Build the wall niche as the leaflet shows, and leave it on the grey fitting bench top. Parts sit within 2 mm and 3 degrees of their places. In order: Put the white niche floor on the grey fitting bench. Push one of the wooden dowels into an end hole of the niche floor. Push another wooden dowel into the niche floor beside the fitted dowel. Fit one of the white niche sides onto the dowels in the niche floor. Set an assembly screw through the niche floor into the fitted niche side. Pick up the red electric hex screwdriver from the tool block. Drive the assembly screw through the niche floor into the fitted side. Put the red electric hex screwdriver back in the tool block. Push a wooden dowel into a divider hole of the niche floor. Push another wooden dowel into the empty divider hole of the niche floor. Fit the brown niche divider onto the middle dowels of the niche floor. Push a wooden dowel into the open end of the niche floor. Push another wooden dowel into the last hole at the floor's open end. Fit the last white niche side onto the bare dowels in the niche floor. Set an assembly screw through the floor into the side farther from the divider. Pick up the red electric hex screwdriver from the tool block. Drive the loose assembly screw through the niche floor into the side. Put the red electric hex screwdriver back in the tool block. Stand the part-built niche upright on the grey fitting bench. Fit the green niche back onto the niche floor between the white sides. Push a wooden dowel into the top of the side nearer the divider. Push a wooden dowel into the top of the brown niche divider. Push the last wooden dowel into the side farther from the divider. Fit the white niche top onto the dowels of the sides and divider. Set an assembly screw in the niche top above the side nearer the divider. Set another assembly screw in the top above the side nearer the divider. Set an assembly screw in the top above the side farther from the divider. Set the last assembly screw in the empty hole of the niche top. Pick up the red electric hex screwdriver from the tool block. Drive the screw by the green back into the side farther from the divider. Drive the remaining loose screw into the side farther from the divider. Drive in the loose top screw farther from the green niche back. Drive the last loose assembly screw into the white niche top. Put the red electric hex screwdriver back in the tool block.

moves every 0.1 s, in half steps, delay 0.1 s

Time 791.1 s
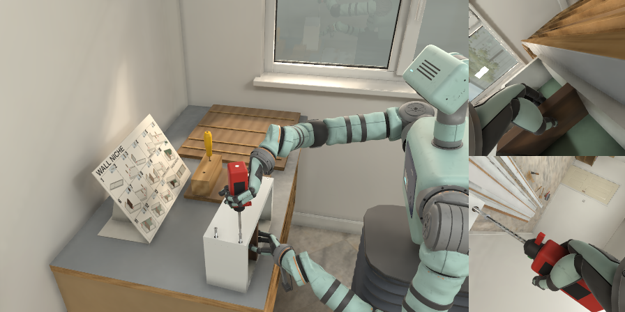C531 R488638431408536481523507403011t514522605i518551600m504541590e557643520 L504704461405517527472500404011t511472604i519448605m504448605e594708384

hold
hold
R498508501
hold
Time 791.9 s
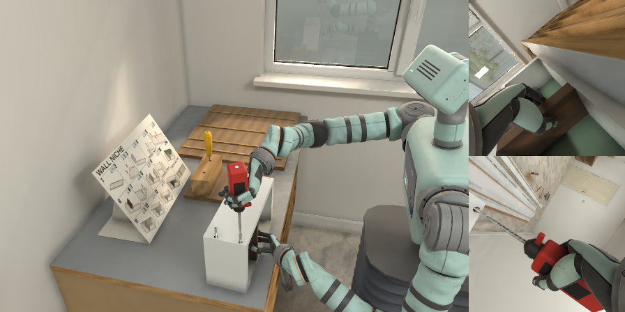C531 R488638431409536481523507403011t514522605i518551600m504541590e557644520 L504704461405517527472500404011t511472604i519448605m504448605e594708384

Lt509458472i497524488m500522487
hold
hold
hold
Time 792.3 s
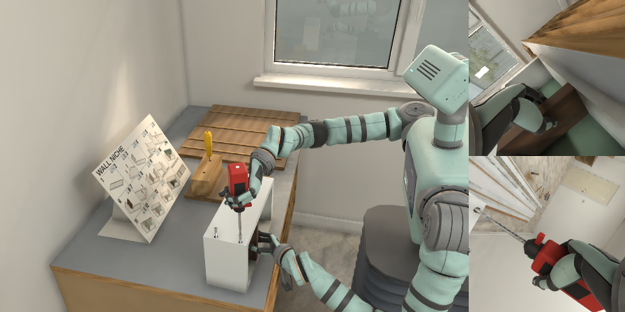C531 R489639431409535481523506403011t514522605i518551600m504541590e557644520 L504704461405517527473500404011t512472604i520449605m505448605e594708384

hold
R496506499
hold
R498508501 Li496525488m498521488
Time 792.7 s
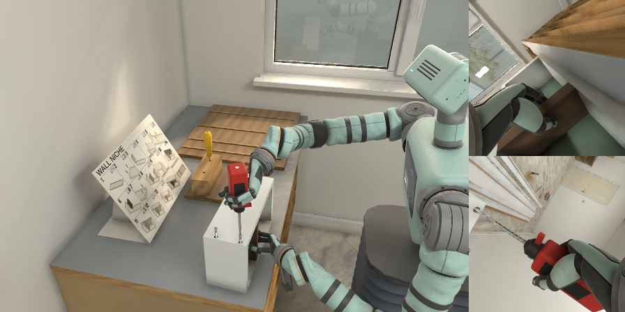C531 R488639431409535481523507403011t514522605i518551600m504541590e557644520 L504704461405517527473500404011t512472604i520449605m506448605e594708384

hold
R496508501
hold
hold
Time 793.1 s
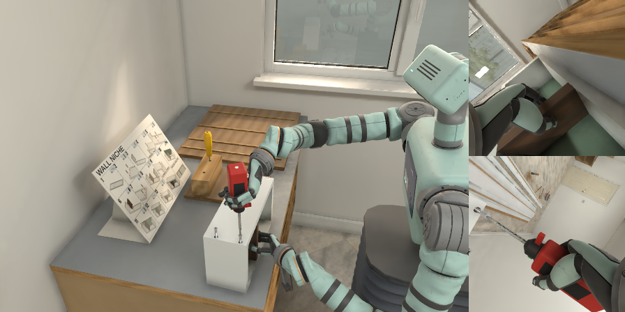C531 R488639431409536481523506403011t514522605i518551600m504541590e557644520 L504704461405517527473500404011t511472604i518449605m506448605e594708384

R496510499 Lt510458471i498524488
hold
hold
R498510501
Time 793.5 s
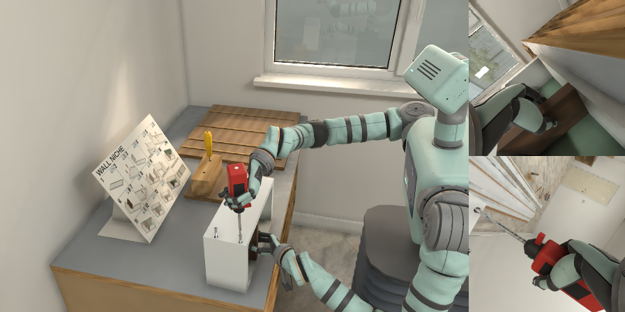C531 R488639431409536481523506403011t513522605i518551600m504541590e557644520 L504704461405517527473500404011t512472604i519449605m506449605e594708384

hold
hold
R496510501
hold
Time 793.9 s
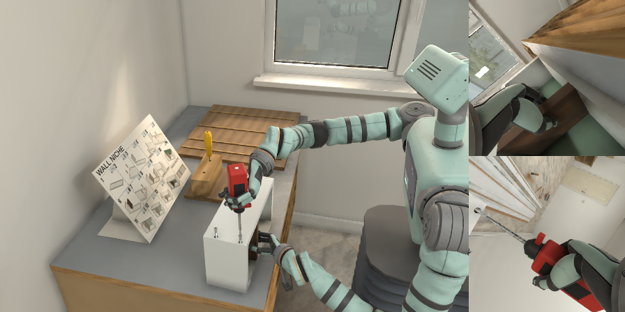C531 R488639431409536480523506403011t513522605i518551600m504541590e557644520 L504704461405517527473500404011t512472604i519449605m506449605e594708384

R496510501
R496510501
hold
R496512499
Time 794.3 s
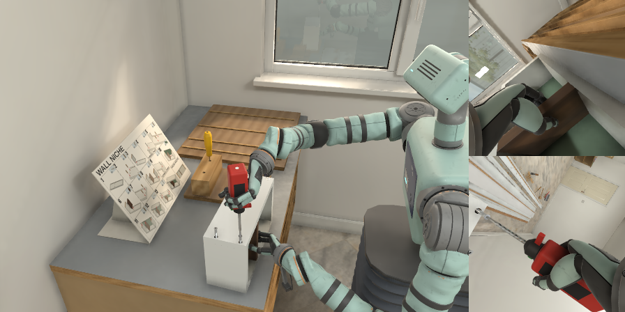C531 R489639431409536480523506403011t513522605i518551600m504541590e558644520 L504704461405517527473500404011t512472604i519449605m506449605e594708384

hold
hold
R496512501
R496512501
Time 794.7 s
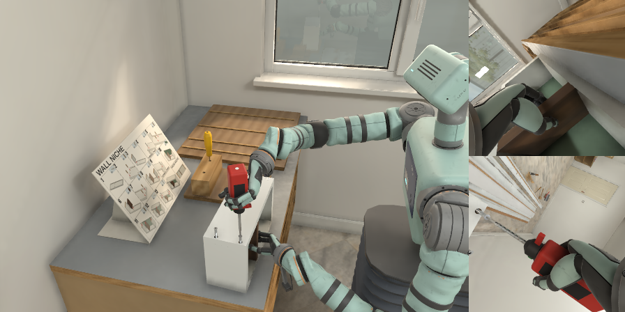C531 R489640431409536480524506403011t513522605i518551600m504541590e558644520 L504704461405517527473500404011t512473604i519449605m506449605e594708384

hold
R496512501
R496512501
hold
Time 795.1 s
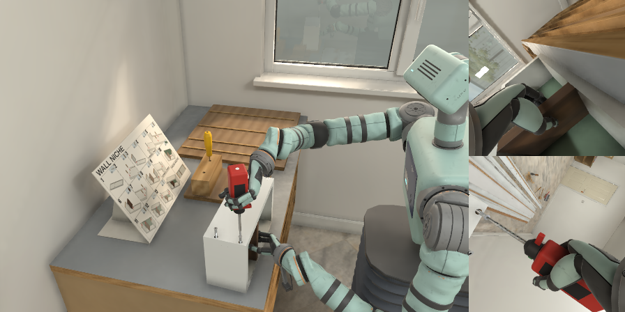C531 R489640431409536480524506403011t513522605i518551600m504541590e558644520 L504704461405517527473500404011t512473604i520449605m506449605e594708384

R496514501
hold
R496514501
hold
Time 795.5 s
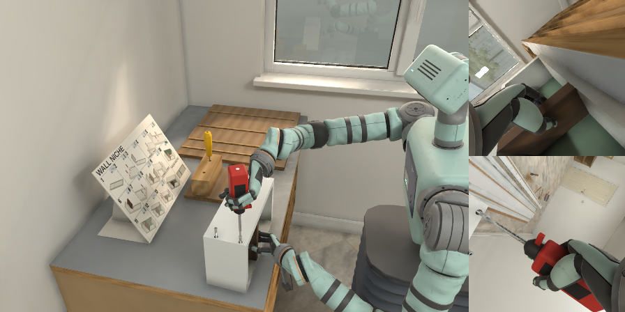C531 R489640431409536480524506403011t513522605i517551600m504541590e558645520 L504704461405517527473500404011t512473604i520449605m506449605e594708384

hold
R496514501
hold
hold
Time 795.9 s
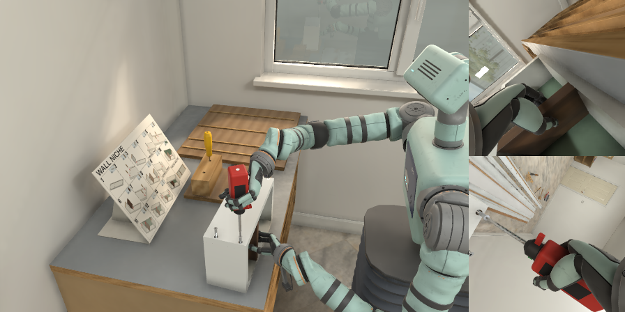C531 R489640431409536480524506403011t512522605i517551600m504541590e558645520 L504704461405517527473500404011t512472604i520449605m506449605e594708384

R495514503
hold
R494514500
hold
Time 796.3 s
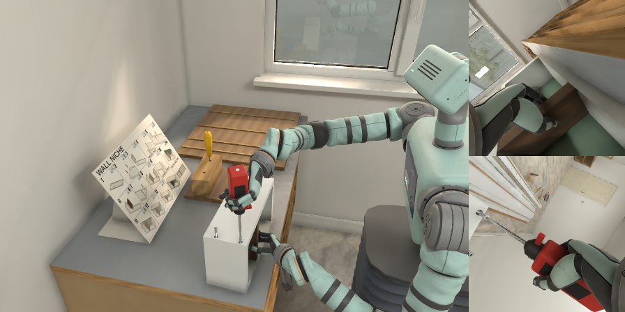C531 R489641431409536480524506403011t513522605i517551600m504541590e558645520 L504704461405517527473500404011t512472604i520449605m506449605e594708384

R496514501
R494516500
hold
hold
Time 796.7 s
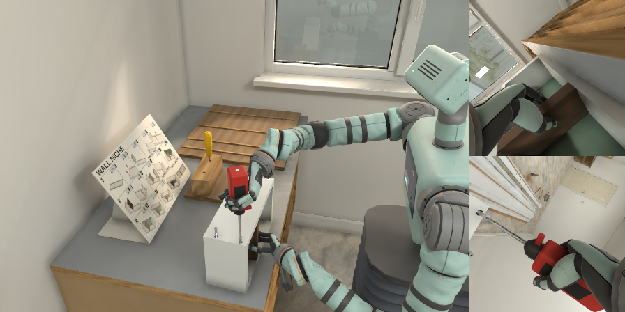C531 R489641431409536480524506403011t512522605i517551600m504541590e558645520 L504704461405517527473500404011t512473604i520449605m506449605e594708384

hold
hold
hold
R496514501
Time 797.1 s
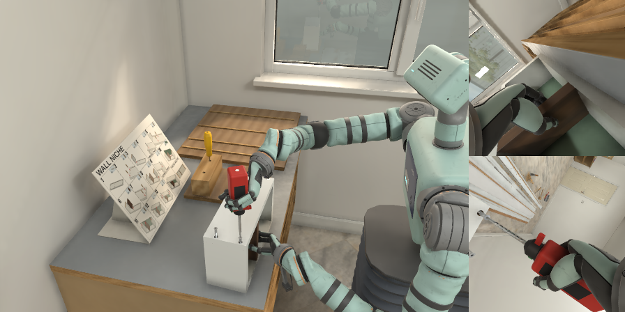C531 R489641431409536480524506403011t513522605i517551600m504541590e558645520 L504704461405517527473500404011t512473604i520449605m506449605e594708384

hold
hold
hold
R496514501503504505500
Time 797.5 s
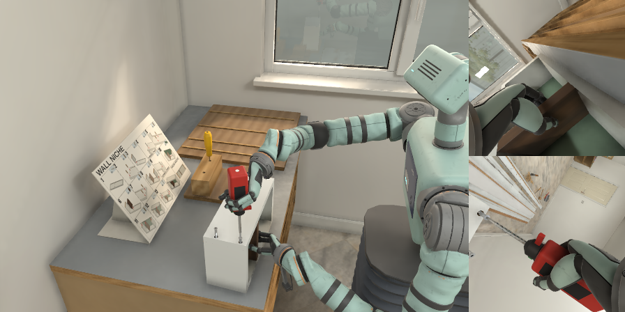C531 R489641431409536480524506403011t513522605i517551600m504541590e558645520 L504704461405517527473500404011t512473604i520449605m506449605e594708384

hold
hold
hold
hold
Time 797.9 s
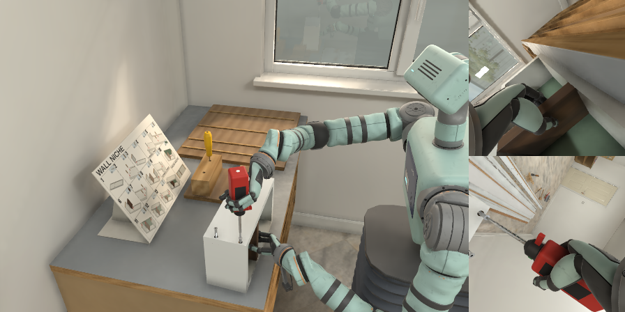C531 R489641431409536480524507403011t513522605i517551600m504541590e558645520 L504704461405517527472500404011t512472604i520449605m506449605e594708384

hold
hold
R494514500
hold
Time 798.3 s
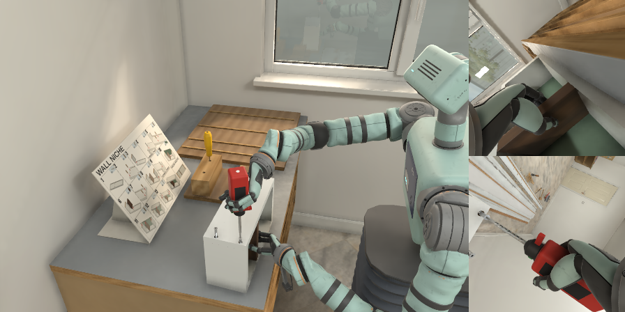C531 R489641431409536480524507403011t513522605i517551600m504541590e558645520 L504704461405517527472500404011t512472604i520449605m506449605e594708384

hold
Lt510457471i496524487
R496516501
hold
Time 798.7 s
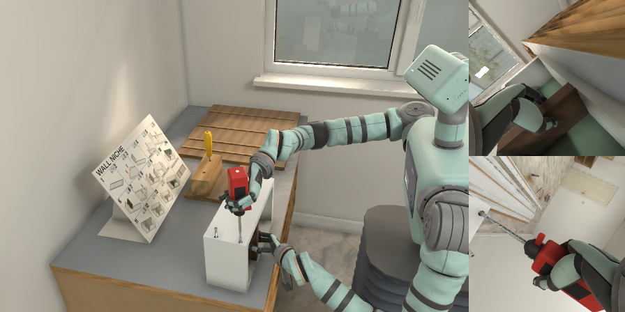C531 R489641431409536480524506403011t513522605i517551600m504541590e558645520 L504704461405517527473500404011t512473604i520449605m506449605e594708384

hold
hold
hold
R493518502
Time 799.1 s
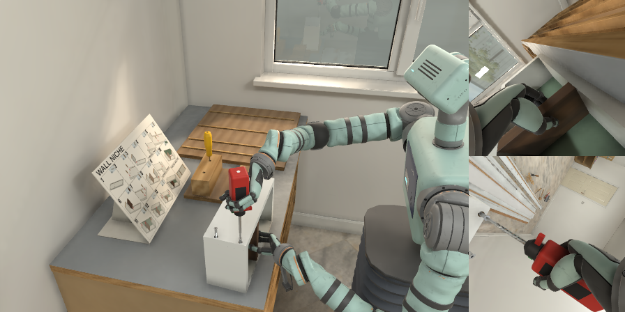C531 R489642431409536479524506403011t512522605i517551600m504541590e558646520 L504704461405517527473500404011t513473604i520449605m506449604e594708384

R493518502
hold
hold
R491518502
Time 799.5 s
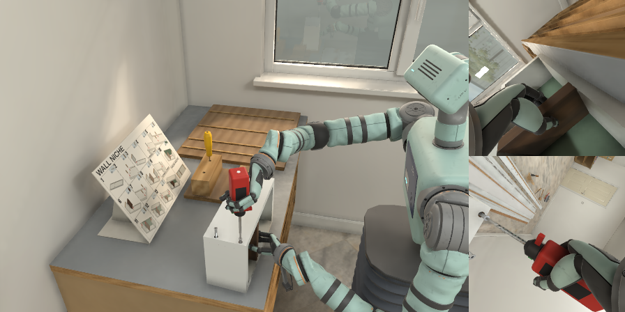C531 R489642431409536479525506403011t512522605i517552600m504541590e558646520 L504704461405517527473500404011t513473604i520449605m506449604e594708384

R493518502
R494518500503506505500
hold
R491520502
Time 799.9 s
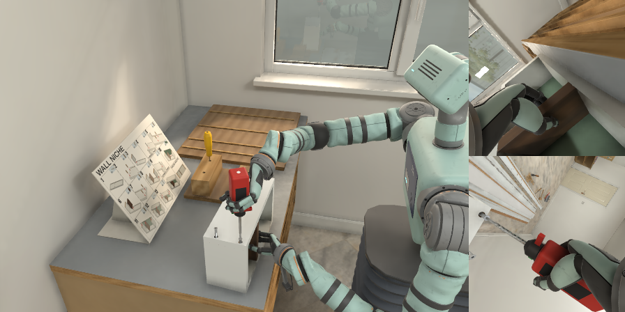C531 R489642431409535479524507403011t512522605i517552600m504541590e558646520 L504704461405517527473500404011t513473604i520449605m506449604e594708384

hold
hold
hold
R493520502
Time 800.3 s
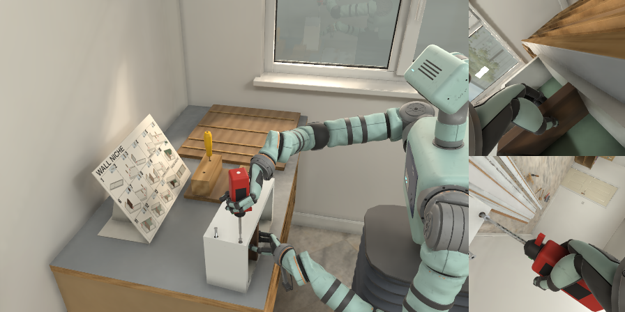C531 R489642431409536479524507403011t512522605i517552600m504541590e558646520 L504704461405517527473500404011t513473604i520449605m506449604e594708384

R493520502
hold
R491520502
hold
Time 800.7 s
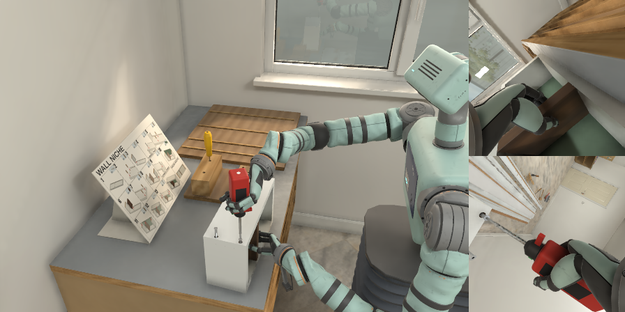C531 R489642431409536479525507403011t512523605i517552600m504541590e558646520 L504704461405517527473500404011t513473604i520449605m506449604e594708384

R493520502
R491522502
hold
hold
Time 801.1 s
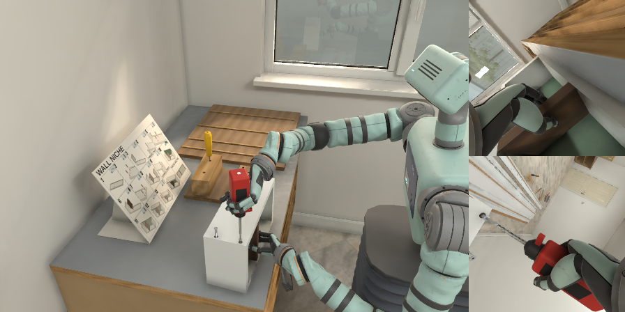C531 R489643431409536479525506403011t512523605i517552600m504541590e558646520 L504704461405517527473500404011t513473604i520449605m506449604e594708384

hold
R491522502
R491522502
hold
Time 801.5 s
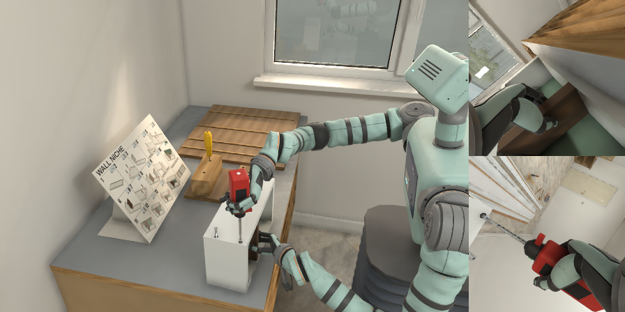C531 R489643431409536479525506403011t512523605i517552600m504541590e558646520 L504704461405517527473500404011t513473604i520449605m506449604e594708384

R491522502 Lt510457470
hold
R491522504
hold
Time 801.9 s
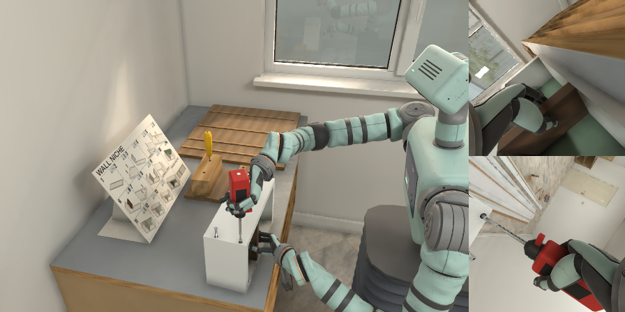C531 R489643431409536479525506403011t512523605i517552600m504541590e558646520 L504704461405517527473500404011t513473604i520449605m506449604e594708384

hold
hold
hold
hold
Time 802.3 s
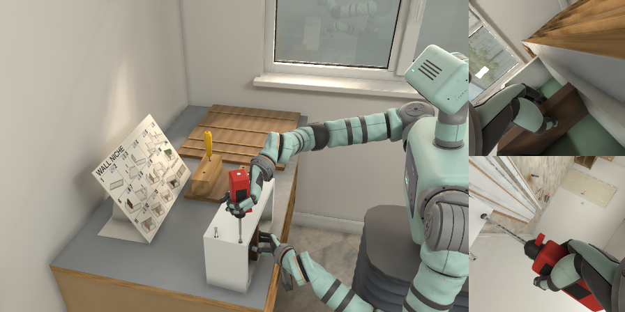C531 R489643431409536479525506403011t512523605i517552600m504541590e558647521 L504704461405517527473500404011t513473604i520449605m506449604e594708384

R491518502
R492516500
hold
R491514502503506505500
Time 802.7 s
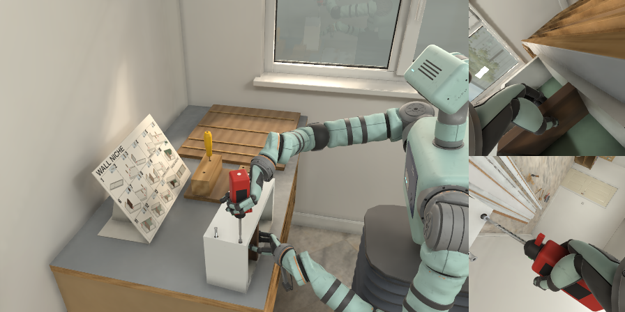C531 R489643431409535479525507403011t512523605i517552600m504541590e558647520 L504704461405517527473500404011t513473604i520449605m506449604e594708384

hold
hold
hold
hold
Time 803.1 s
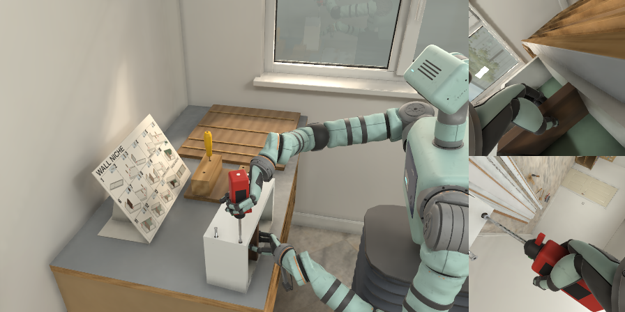C531 R489643431409535479525507403011t513523605i517552600m504541590e558647520 L504704461405517527472500404011t513473604i520449605m506449604e594708384

hold
R493514502
hold
hold
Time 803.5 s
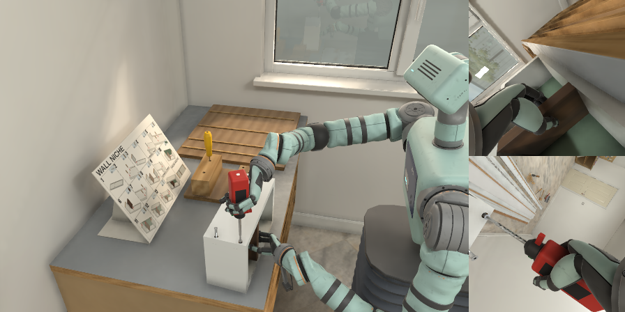C531 R489643431409535479525507403011t513523605i517552600m504541590e558647520 L504704461405517527473500404011t513473604i520449605m506449604e594708384

hold
R493514502
hold
hold
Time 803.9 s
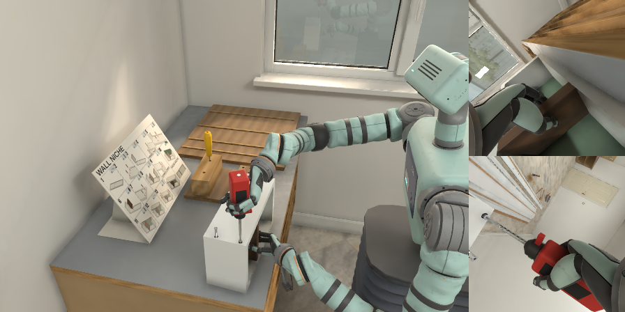C531 R489644431409535479525507403011t512523605i517552600m504541590e558647520 L504704461405517527472500404011t513473604i520449605m506449604e594708384

hold
R493516502
hold
hold
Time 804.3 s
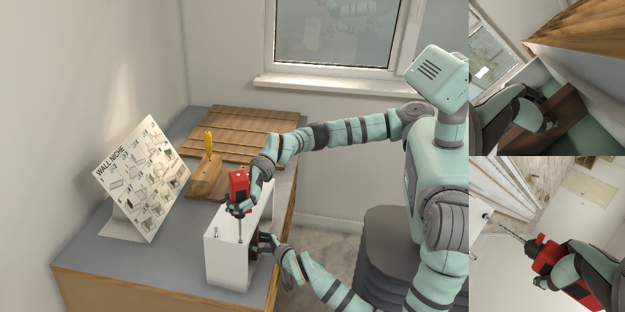C531 R489644431409535479525507403011t512523605i517552600m504541590e558647521 L504704461405517527473500404011t513473604i520449605m506449604e594708384

R491516502
hold
hold
hold
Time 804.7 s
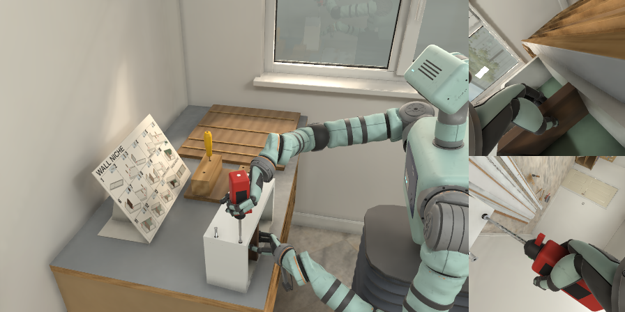C531 R489644431409535479525507403011t512523605i517552600m504541590e558647520 L504704461405517527472500404011t513473604i520449605m506449604e594708384

R493516502
hold
R491518502
hold
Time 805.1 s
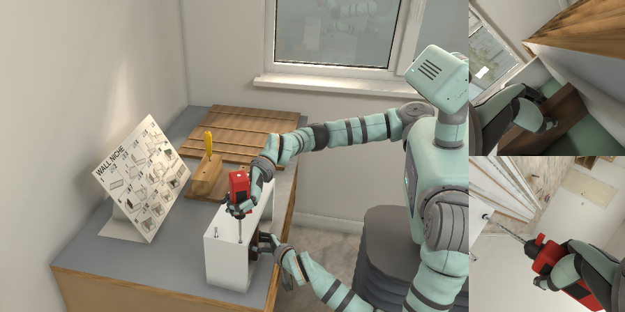C531 R489644431409535479525507403011t512523605i517552600m504541590e558647521 L504704461405517527472500404011t513473604i520449605m506449604e594708384

hold
hold
hold
hold
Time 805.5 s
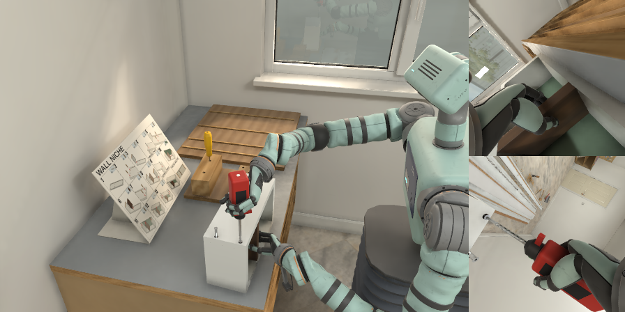C531 R489644431409535479525507403011t512523605i517552600m504541590e558647521 L504704461405517527472500404011t513473604i520449605m506449604e594708384

hold
hold
hold
hold
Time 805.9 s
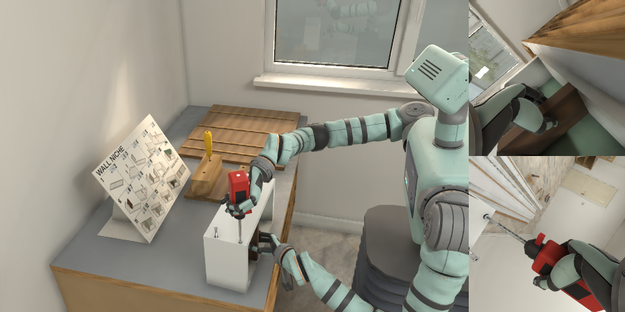C531 R489644431409535479525507403011t512523605i517552600m504541590e558647521 L504704461405517527472500404011t513473604i520449605m506449604e594708384

hold
hold
R492514500
hold
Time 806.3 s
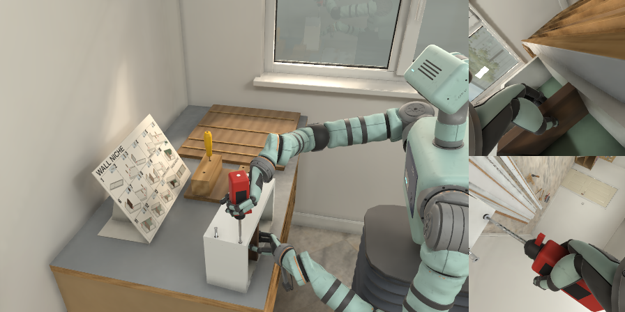C531 R489644431409535479525507403011t512523605i517552600m504541590e558647521 L504704461405517527473500404011t513473604i520449605m506449604e594708384

R492514500503508505500
hold
hold
hold
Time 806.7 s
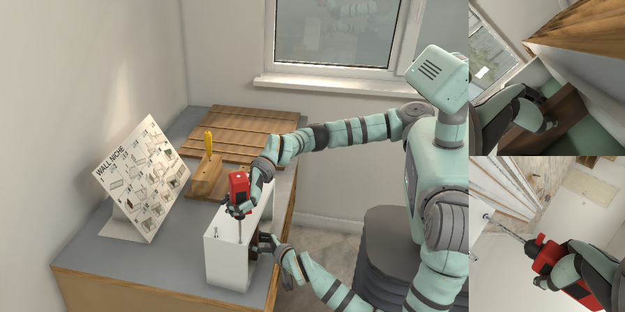C531 R489644431408535480524507403011t512523605i517552600m504541590e558647520 L504704461405517527472500404011t513473604i520449605m506449604e594708384

hold
R493514502
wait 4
R493516502
hold
hold
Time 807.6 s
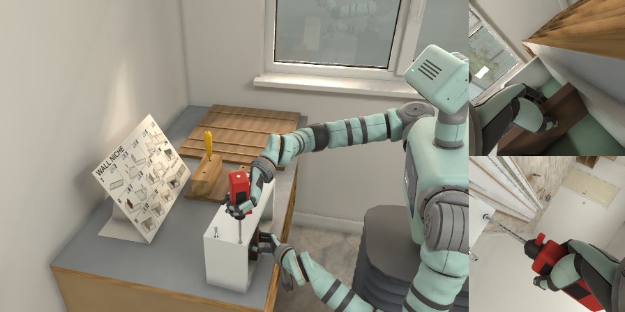C531 R489644431408535480524507403011t512523605i517552600m504541590e558647520 L504704461405517527472500404011t513473604i520449605m506449604e594708384

hold
hold
hold
Lt511457470i496524488m498520489
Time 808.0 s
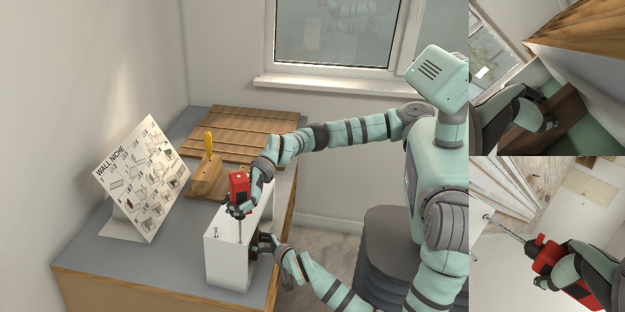C531 R489644431409535479525507403011t512523605i517552600m504541590e558647520 L504704461405517527472500404011t513473604i520449605m506449604e594708384

hold
hold
hold
Lt511457469i498523489m499520488
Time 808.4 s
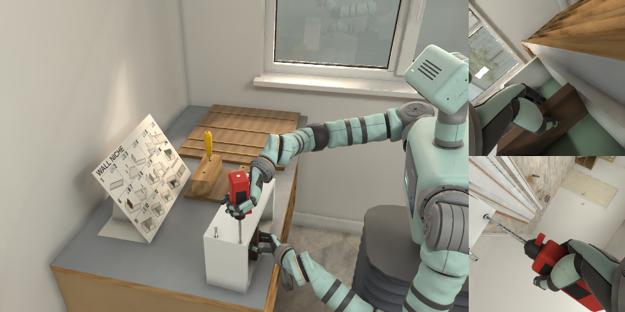C531 R489644431409535479525507403011t512523605i517552600m504541590e558647521 L504704461405517527472500404011t513473604i518449605m505449605e594708384

hold
hold
R491512502
hold
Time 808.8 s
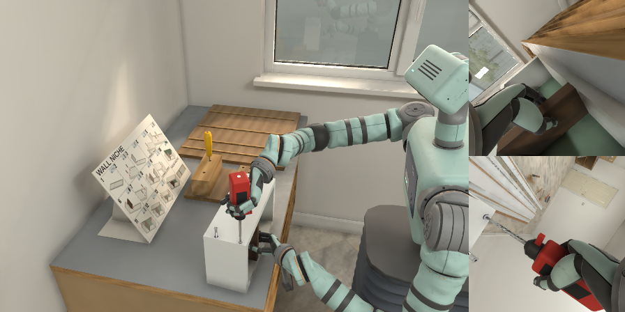C531 R489645431409535479525507403011t512523605i517552600m504541590e558647521 L504704461405517527472500404011t513472604i519449605m506449604e594708384

R493510502 L498506499
hold
R493508502
hold
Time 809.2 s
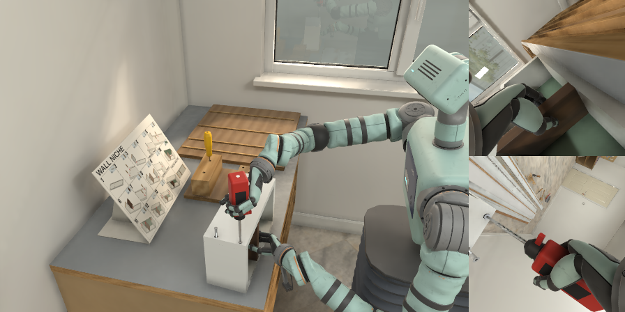C531 R489645431409535479525507403011t513523605i517552600m504541590e558647520 L504704461405517527472500404011t513473604i519449605m506449604e594708384

hold
hold
hold
hold
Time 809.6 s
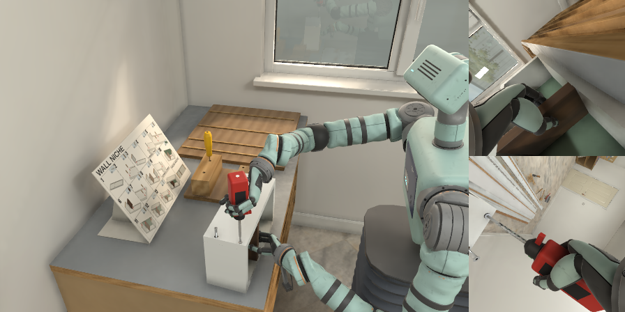C531 R489644431409534479525507403011t513523605i518552600m504541590e558647521 L504704461405517527472500404011t513473604i519449605m506449604e594708384

hold
hold
hold
hold
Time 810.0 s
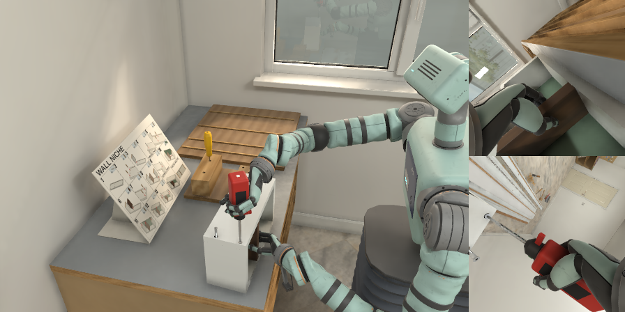C531 R489645431408534479525507404011t513523605i518552600m504541590e558648521 L504704461405517527472500404011t513473604i519449605m506449604e594708384

hold
R493508502
hold
hold
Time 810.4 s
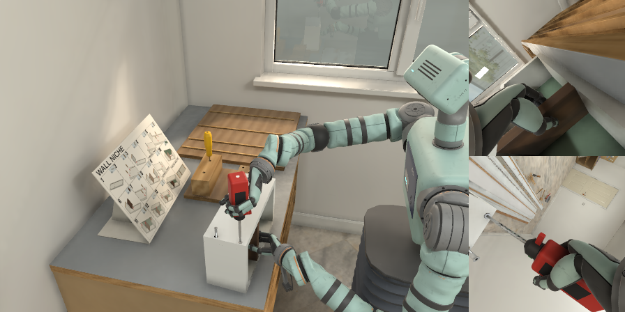C531 R489645431408534479525508403011t513523605i518552600m504541590e558647520 L504704461405517527472500404011t513473604i519449605m506449604e594708384

R495510503
hold
hold
hold
